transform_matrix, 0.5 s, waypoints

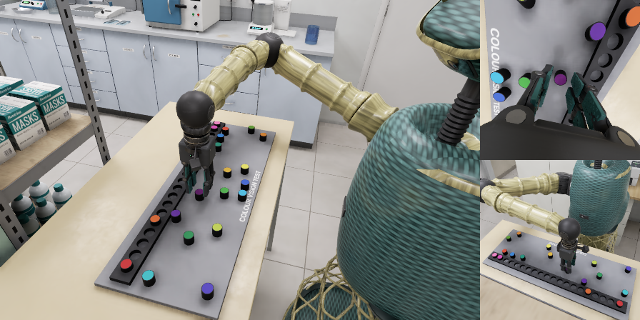R 592 78 926, 0 0 -100, 100 7 0, 36. Camera 315 646 1486, 22 -77 -60, -95 -31 4
matrix: -0.068 0.998 0.000 0.592 0.998 0.068 0.000 0.078 0.000 0.000 -1.000 0.926; gripper: 0.036

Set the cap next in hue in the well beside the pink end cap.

matrix: -0.079 0.997 0.001 0.594 0.997 0.079 0.004 0.077 0.004 0.001 -1.000 0.904; gripper: 0.000
